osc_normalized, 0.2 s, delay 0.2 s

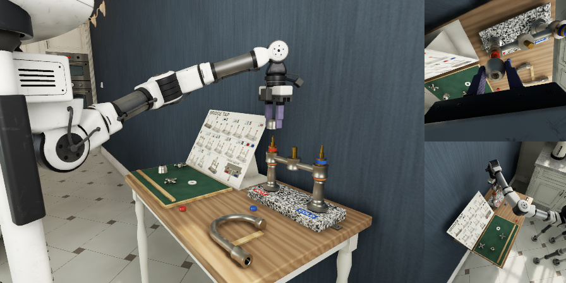R 784 -282 256, -1 0 -100, -50 -87 0, 38. Base. Camera -14 -577 372, 81 55 -20, 56 -83 -1

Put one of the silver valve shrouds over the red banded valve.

[0.000, -0.001, -0.084, 0.002, -0.007, 0.000, 0.99, 0.000, 0.000, 0.000]
